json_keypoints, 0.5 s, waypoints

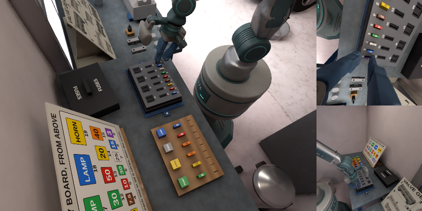R 417 -44 934, 26 4 -96, 96 13 26, 21. Camera 602 475 1524, -19 -45 -88, -96 26 7
{"arm": {"points": [385.1, -48.1, 1049.7, 396.8, -46.5, 928.5, 436.3, -41.1, 939.4]}}

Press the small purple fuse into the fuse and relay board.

{"arm": {"points": [384.0, -48.1, 1035.8, 395.6, -46.6, 914.6, 435.0, -41.2, 925.5]}}
